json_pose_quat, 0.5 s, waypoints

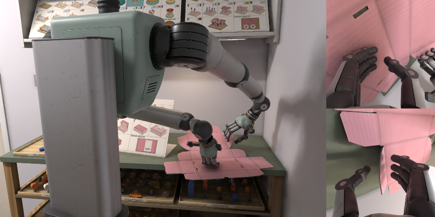R 688 -278 68, 1 57 -82, -55 69 47, 45, tips 0 -32 145, 23 31 146, 0 31 146, -23 31 146. L 489 -227 27, 64 -6 -77, 76 -7 64, 14, tips 0 17 145, 23 -15 147, 0 -15 147, -23 -15 147. Base. Camera -631 -469 508, 90 39 -21, 40 -92 -2
{"right": {"position": [0.688, -0.278, 0.068], "rotation": [0.089, -0.274, 0.915, 0.282], "gripper": 0.045, "thumb": [0.000, -0.032, 0.145], "index": [0.023, 0.031, 0.146], "middle": [0.000, 0.031, 0.146], "ring": [-0.023, 0.031, 0.146]}, "left": {"position": [0.489, -0.227, 0.027], "rotation": [0.252, 0.694, 0.635, 0.230], "gripper": 0.014, "thumb": [0.000, 0.017, 0.145], "index": [0.023, -0.015, 0.147], "middle": [0.000, -0.015, 0.147], "ring": [-0.023, -0.015, 0.147]}, "base": [0.000, 0.000, 0.000]}

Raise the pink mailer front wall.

{"right": {"position": [0.649, -0.245, 0.072], "rotation": [0.113, -0.449, 0.824, 0.326]}, "left": {"position": [0.490, -0.226, 0.023], "rotation": [0.253, 0.694, 0.634, 0.229], "gripper": 0.015, "index": [0.023, -0.024, 0.150], "middle": [0.000, -0.015, 0.148], "ring": [-0.023, -0.016, 0.147]}}
